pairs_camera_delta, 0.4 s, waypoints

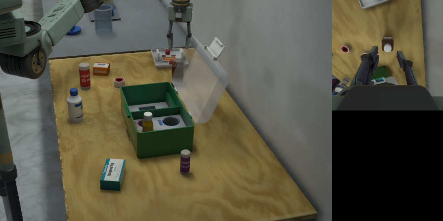R 47 -248 1799, -3 86 51, 99 8 -8, 48. Base. Camera 883, 2 -86 -51

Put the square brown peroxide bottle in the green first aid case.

position x=+0 y=+28 z=+16 rotation rx=+0.5 ry=+0.1 rz=-0.4 | base forward=+0 left=+0 turn_left=+0.0
